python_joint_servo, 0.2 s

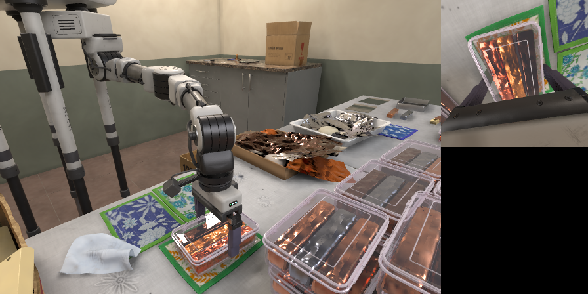R joints 32 85 92 38 -89 -85 -109, 678 -546 778, -1 -1 -100, -62 78 0, 110. Torso joints 589. Camera 715 -956 1155, -5 91 -40, 100 5 -2
arm.servo_j([0.556, 1.482, 1.608, 0.667, -1.558, -1.477, -1.899])
arm.gripper.move(0.110)
torso.move(0.589)

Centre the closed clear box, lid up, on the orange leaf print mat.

arm.servo_j([0.545, 1.506, 1.592, 0.691, -1.559, -1.506, -1.910])
